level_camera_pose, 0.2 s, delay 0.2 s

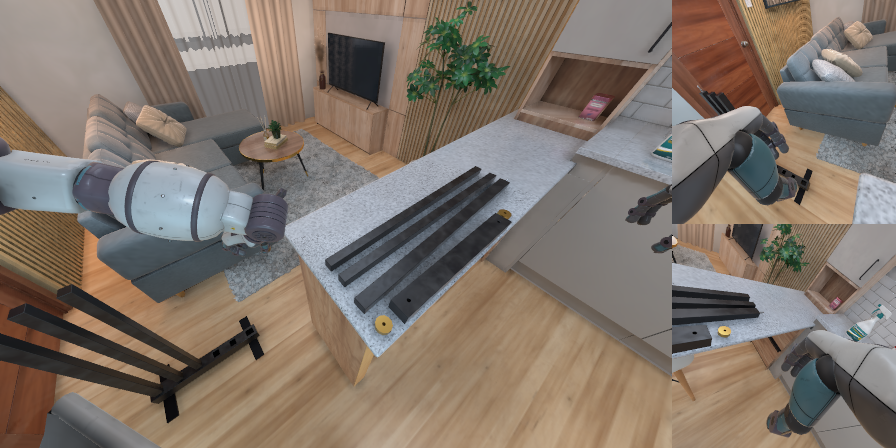R 744 392 357, 0 100 0, 34 0 94, 75, tips 22 10 153, 30 105 155, 6 106 155. L -255 550 427, 3 97 23, 99 0 -10, 44, tips 21 -26 153, 30 -90 154, 6 -90 155. Base. Head 20 46. Camera 1393, 0 72 69, 100 0 0
R686598339500600500534500594075t500500500i500500500m500500500 L436638357503597523599500490044t500500500i500500500m500500500 B500500500 E500500

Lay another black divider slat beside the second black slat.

R686598339500600500534500594074t500501500 L411653349489595530598504521044
